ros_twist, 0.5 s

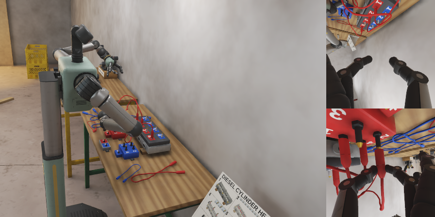R 333 212 126, 49 72 -49, -81 59 5, 10, tips 0 -14 143, 23 80 145, 0 14 146, -23 78 145. L 431 424 434, 42 -73 -54, 87 50 0, 34, tips 0 27 145, 23 -103 129, 0 -25 147, -23 -103 129. Base. Camera -190 -1624 1026, 42 82 -38, 90 -42 9

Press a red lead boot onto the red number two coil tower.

right_twist: {linear: {x: 0.001, y: 0.001, z: -0.012}, angular: {x: 0.00, y: 0.00, z: 0.00}}
right_gripper: {position: 0.000}
right_thumb: {thumb_x: 0.000, thumb_y: 0.000, thumb_z: 0.000}
right_index: {index_x: 0.000, index_y: 0.000, index_z: 0.000}
right_middle: {middle_x: 0.000, middle_y: 0.000, middle_z: 0.000}
right_ring: {ring_x: 0.000, ring_y: 0.000, ring_z: 0.000}
left_twist: {linear: {x: 0.000, y: 0.001, z: 0.000}, angular: {x: 0.00, y: 0.00, z: 0.00}}
left_gripper: {position: 0.034}
left_thumb: {thumb_x: 0.000, thumb_y: 0.000, thumb_z: 0.000}
left_index: {index_x: 0.000, index_y: 0.000, index_z: 0.000}
left_middle: {middle_x: 0.000, middle_y: 0.000, middle_z: 0.000}
left_ring: {ring_x: 0.000, ring_y: 0.000, ring_z: 0.000}
cmd_vel: {linear: {x: 0.000, y: 0.000}, angular: {z: 0.000}}
